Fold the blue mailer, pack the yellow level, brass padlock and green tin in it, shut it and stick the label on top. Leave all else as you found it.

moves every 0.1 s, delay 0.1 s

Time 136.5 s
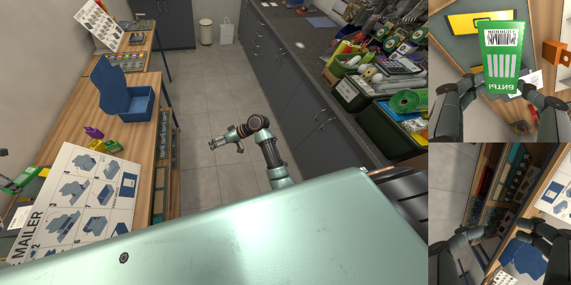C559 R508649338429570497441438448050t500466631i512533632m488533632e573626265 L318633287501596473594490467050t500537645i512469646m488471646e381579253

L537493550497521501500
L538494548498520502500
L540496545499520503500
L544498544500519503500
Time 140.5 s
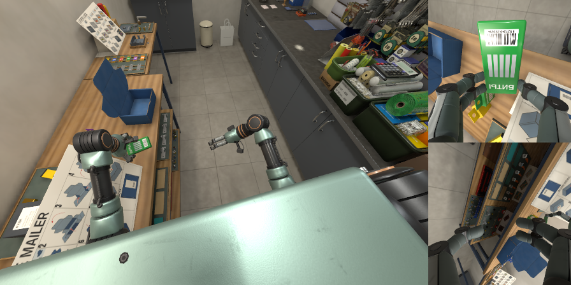C558 R507649339428570497441438448050t500466631i512533632m488533632e572626266 L410641331489591541532542415050t500537645i512470646m488471646e432625238

B542489514
B552487517
B559485519
B561485521
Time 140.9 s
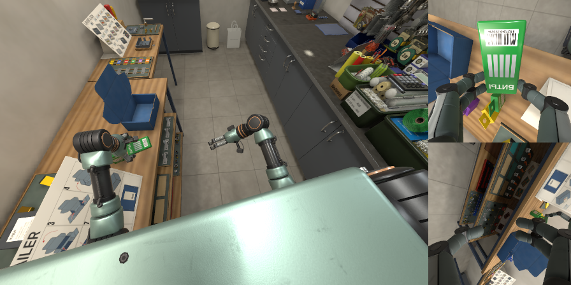C559 R507649338428570497441438448050t500466631i512533632m488533632e572626263 L410641331489591541532542415050t500537645i512470646m488471646e431624235

B563485521
B560485521
B558485520
B550487517
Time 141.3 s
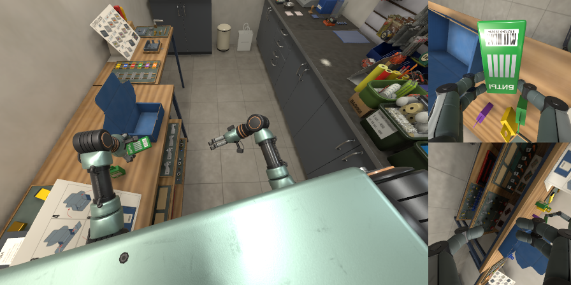C559 R507649338428570497441438448050t500466631i512533632m488533632e572626262 L410642330489591541532542415050t500537645i512470646m488471646e432624234

B541490513
B529493510
B516496506
hold
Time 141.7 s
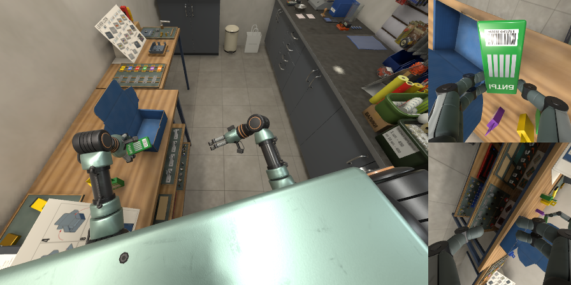C559 R507649337428570497441437448050t500466631i512533632m488533632e572626262 L410642329489591540532542415050t500537645i512470646m488471646e432624234

hold
hold
hold
hold
